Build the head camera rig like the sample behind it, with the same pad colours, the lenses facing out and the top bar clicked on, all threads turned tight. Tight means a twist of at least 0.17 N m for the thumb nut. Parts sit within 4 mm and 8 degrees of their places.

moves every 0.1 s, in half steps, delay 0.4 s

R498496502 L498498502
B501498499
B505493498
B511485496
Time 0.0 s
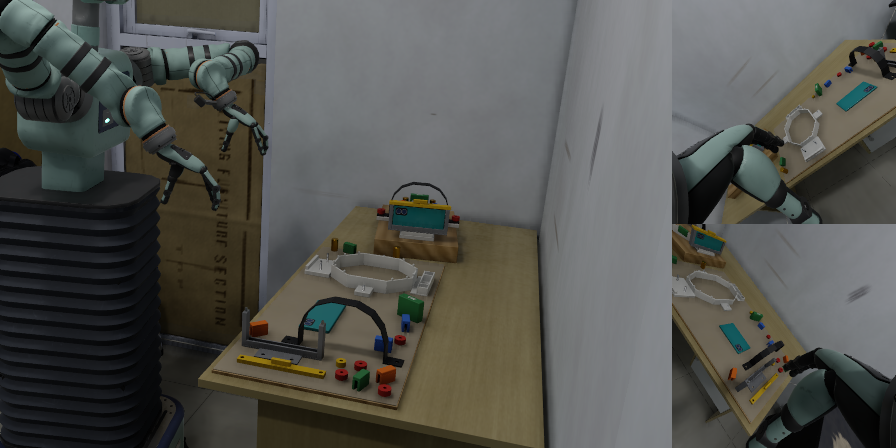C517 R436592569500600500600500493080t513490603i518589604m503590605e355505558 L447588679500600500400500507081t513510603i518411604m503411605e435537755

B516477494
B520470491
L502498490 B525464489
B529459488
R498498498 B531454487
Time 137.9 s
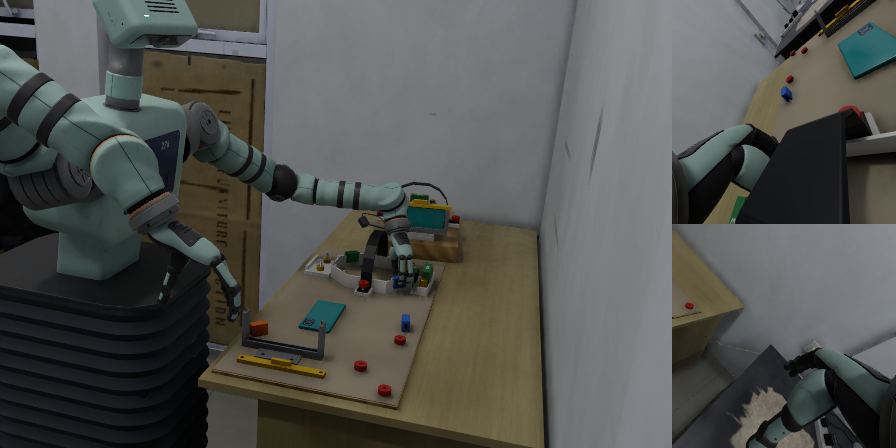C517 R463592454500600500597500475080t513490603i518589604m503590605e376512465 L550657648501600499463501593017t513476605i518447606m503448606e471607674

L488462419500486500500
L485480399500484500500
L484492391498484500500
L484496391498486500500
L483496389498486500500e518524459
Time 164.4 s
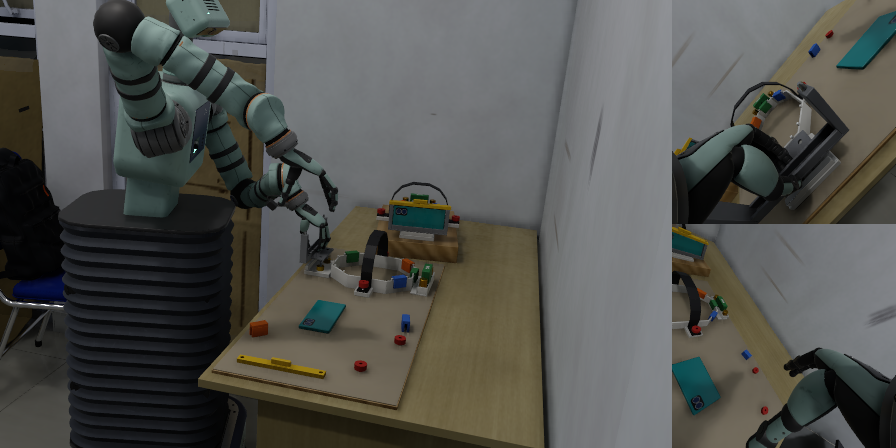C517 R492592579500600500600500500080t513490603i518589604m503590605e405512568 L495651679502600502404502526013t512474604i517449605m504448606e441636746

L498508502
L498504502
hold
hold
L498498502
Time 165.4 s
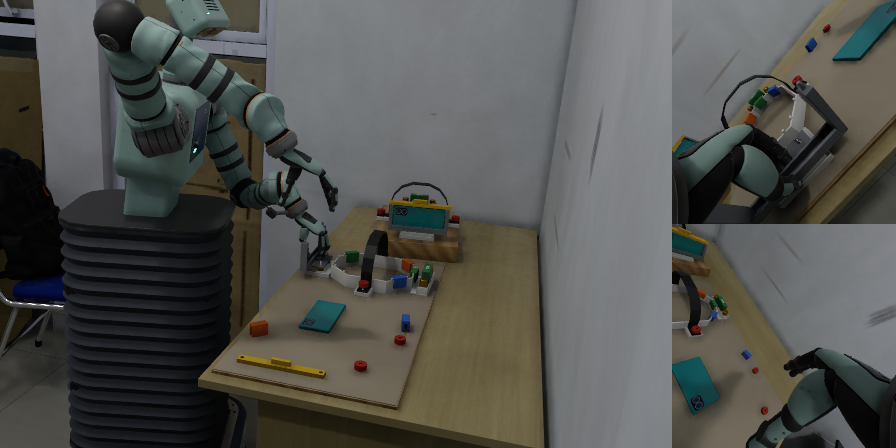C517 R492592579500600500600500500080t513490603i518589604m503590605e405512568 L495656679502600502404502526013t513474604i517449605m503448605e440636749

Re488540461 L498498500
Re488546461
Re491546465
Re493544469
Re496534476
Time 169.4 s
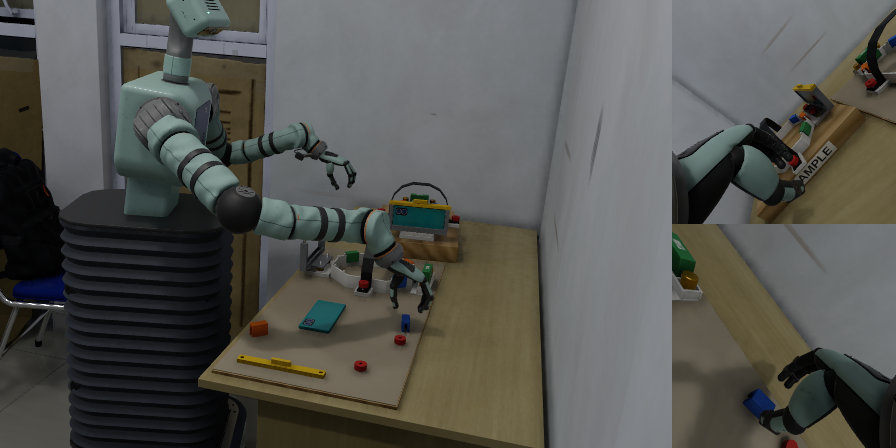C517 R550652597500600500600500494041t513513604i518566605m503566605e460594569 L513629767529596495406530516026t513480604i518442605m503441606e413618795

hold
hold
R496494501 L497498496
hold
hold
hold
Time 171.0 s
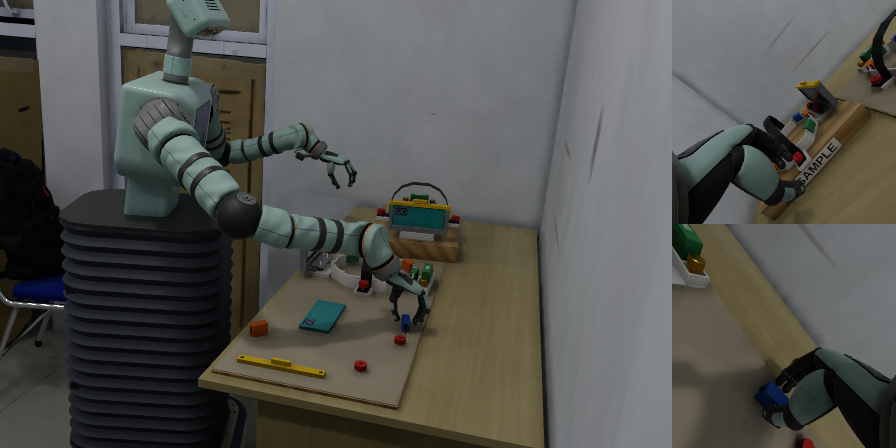C517 R550659597500600500600500495026t513519604i518558605m504558605e459598571 L514630769530595495406531516026t513480604i518442605m503441606e412617796

Rt499504500i500495500m500495500
Rt499499500i500499500m500497500
Rt500505499i500497499m500499499
Rt501511497i500494498m500498498
Rt501515495i499492497m500497498
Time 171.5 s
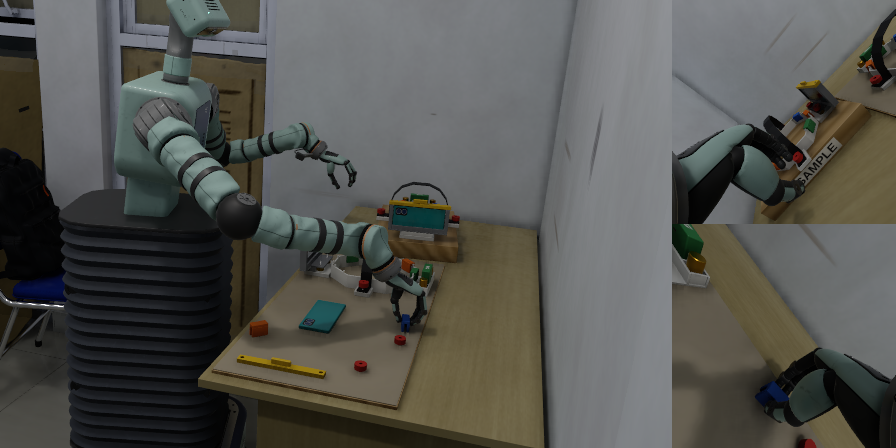C517 R550660597500600500600500495015t513523604i518551605m504551605e459598571 L514630769530595495406531516026t513480604i518442605m503441606e412617796

Rt501514496m500496498
R498494500t501514496i499491497m500494498
R498478500
R498458498
R498438498
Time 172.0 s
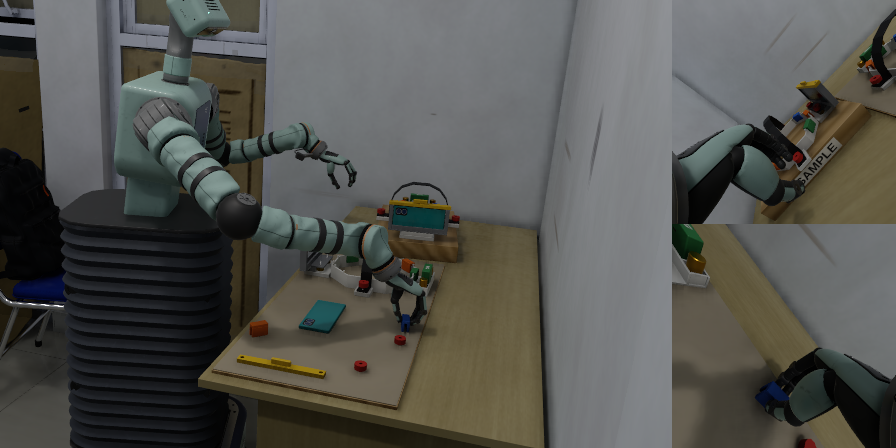C517 R550660597500600500600499495012t513525604i518550605m503550605e459598571 L514630769530595495406531516026t513480604i518442605m503441606e412617796

R496422503
R491408509500494502500
R485408522500488500500
R467440551500482500500
R451476580500476502500e499490494
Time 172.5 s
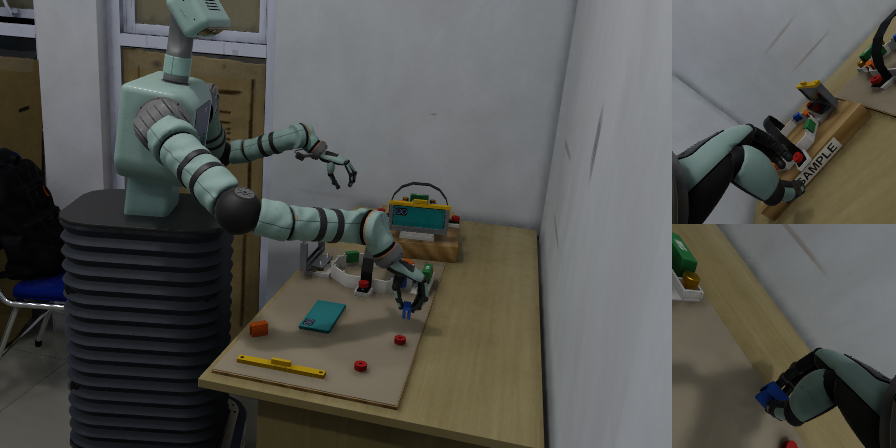C517 R550650597501600500600499495012t513525604i517550605m503550605e459595569 L514630769530595495406531516026t513480604i518442605m503441606e412617796

R443496593500476502500
R442500596502476500500
R442500596502476500500
R440500596500474502500
R442498596500474502500
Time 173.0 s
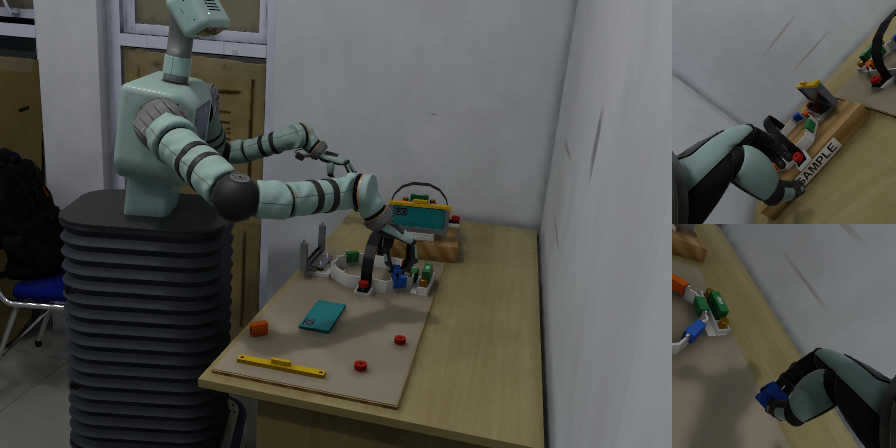C517 R542635611500600499600500510012t513525604i517550605m503550605e458587564 L514630769530595495406531516026t513480604i518442605m503441606e412618796

R442498596502476500500
R442498596502476500500
R443498591500476500500
R448506583500476502500
R458518569500478502500
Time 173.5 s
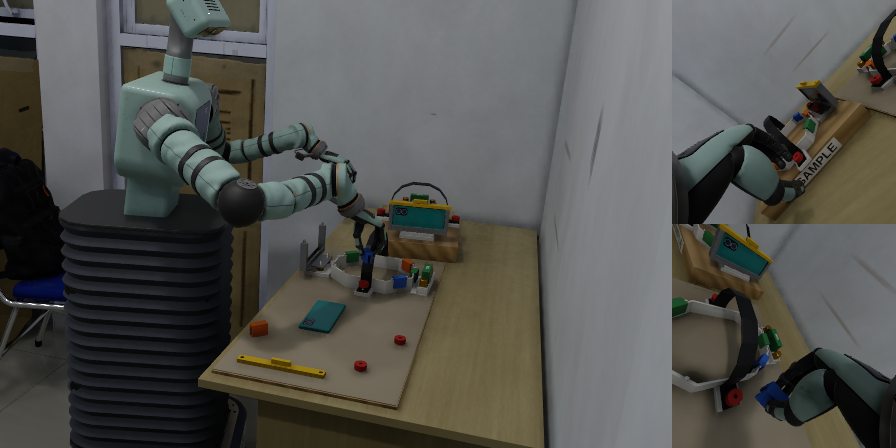C517 R526635637501600499595499532012t513525604i517550605m503550605e461590568 L514630769530595495406531516026t513480604i518442605m503441606e412618796

R474536540502484500500
R490550514
R498546500
R497534496500500500500
R497518496
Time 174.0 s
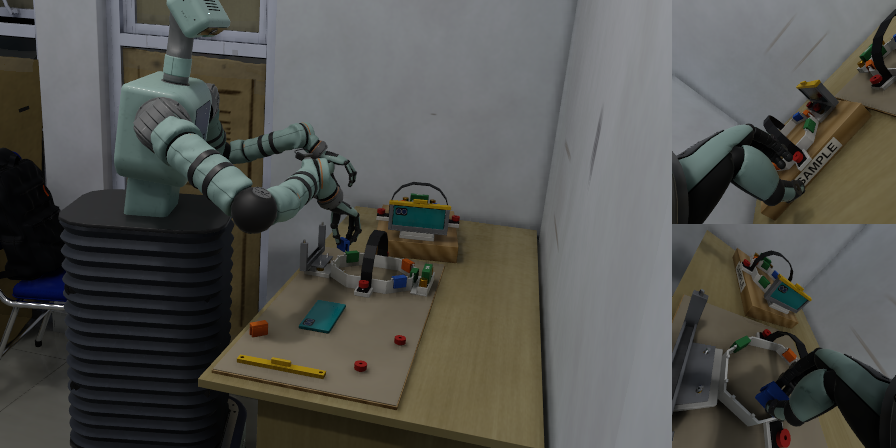C517 R513638659501600500585500552012t513525604i517550605m503550605e466596577 L514630769530595495406531516026t513480604i518442605m503441606e412618796

hold
hold
hold
hold
R498498498502496500500
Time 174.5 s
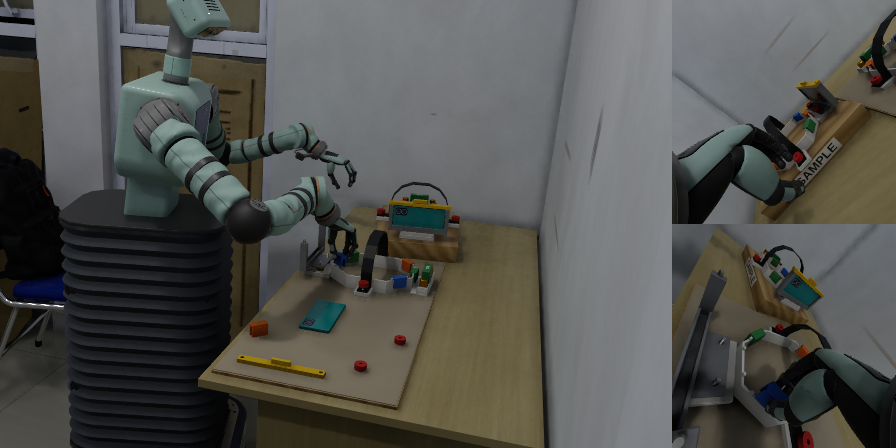C517 R513648660501600500585499553012t513525604i517550605m503550605e463603579 L514630769530595495406531516026t513480604i518442605m503441606e412618796

R498500498504494499500
R498504498504496499500
R498508498
R498516498
R498522498
R498524500
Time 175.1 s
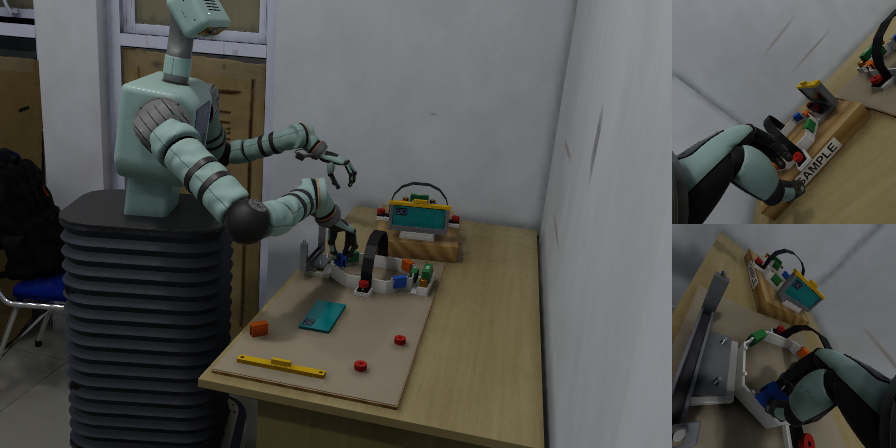C517 R513649660501600502583498555012t513525604i517550605m503550605e463603578 L514630769530595495406531516026t513480604i518442605m503441606e412618796

R498522500
R498516498
R498508498
hold
hold
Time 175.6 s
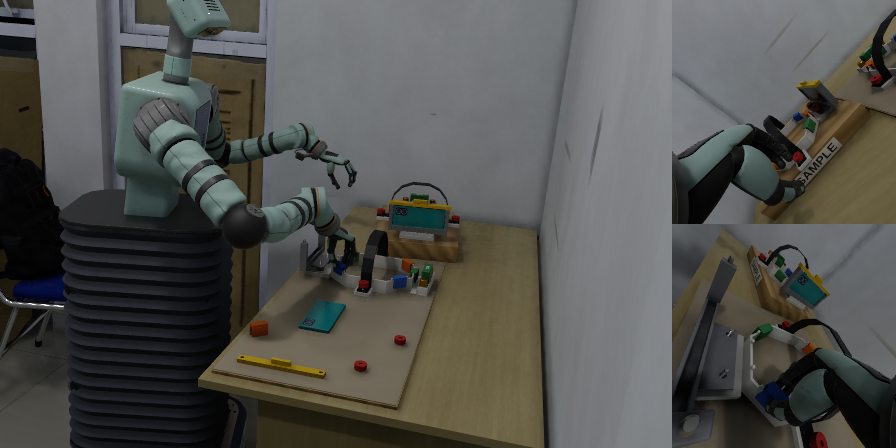C517 R513655660501600502583498556012t513525604i517550605m503550605e461606579 L514630769530595495406531516026t513480604i518442605m503441606e412618796

hold
Rt500507498i500495498m500498499
Rt500501500i500500501m500499500
Rt500499500i500501500m500501500
Rt500499500i500502500m500502500
Rt500498500i500502499m500503500
R500494498t500497500i500503500m500503500
R500478498t500492500i500510500m500510500
R498460500t500487500i500515500m500514500
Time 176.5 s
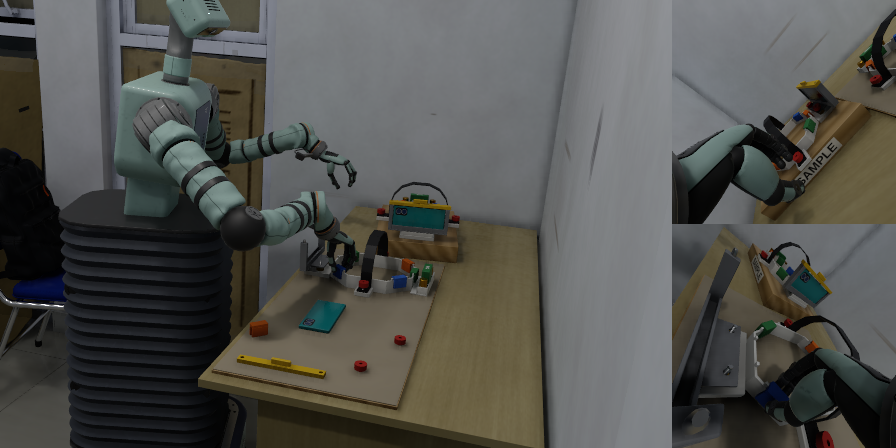C517 R512656660501600502583498556014t513524605i517551606m503550606e460607579 L514630769530595495406531516026t513480604i518442605m503441606e412618796

R498440500t500487500i500515500m500515500
R499424496t500492500
R500422474500504500500t500497500
R502428449500508500500
R504456420500512500500m501500500e476450445
